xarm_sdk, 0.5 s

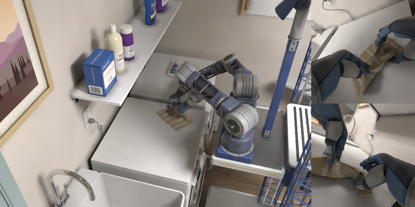R 610 -296 45, -2 63 -78, 68 58 45, 45, tips 13 11 105, 18 68 106, 3 69 105, -11 70 102. L 550 -252 52, 12 -27 -96, -71 -70 11, 0, tips 11 -35 105, 19 -42 105, 2 -39 106, -11 -38 102. Camera 259 1223 1377, 23 -73 -64, -96 -29 -1
right.set_servo_cartesian([610.5, -296.0, 44.9, 150.2, -26.1, 144.5])
right.set_gripper_position(472)
right.move_thumb(12.9, 11.3, 104.7)
right.move_index(17.8, 68.2, 105.7)
right.move_middle(3.3, 69.0, 105.3)
right.move_ring(-10.6, 69.6, 102.3)
left.set_servo_cartesian([550.4, -251.9, 52.4, 173.6, -15.6, -43.7])
left.set_gripper_position(0)
left.move_thumb(11.5, -35.4, 104.6)
left.move_index(18.8, -42.0, 105.5)
left.move_middle(1.9, -38.9, 105.7)
left.move_ring(-10.7, -38.2, 102.3)

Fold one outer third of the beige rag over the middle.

right.set_servo_cartesian([614.2, -299.2, 50.0, 150.3, -26.1, 144.5])
right.set_gripper_position(453)
right.move_thumb(13.0, 11.7, 104.0)
right.move_index(17.6, 67.1, 105.1)
right.move_middle(3.3, 67.0, 105.1)
right.move_ring(-10.4, 67.9, 102.3)
left.set_servo_cartesian([550.9, -250.6, 52.8, 172.2, -15.5, -43.5])
left.move_thumb(15.1, -56.8, 94.7)
left.move_index(15.7, -28.6, 99.6)
left.move_middle(3.7, -33.0, 101.5)
left.move_ring(-10.6, -38.3, 102.3)
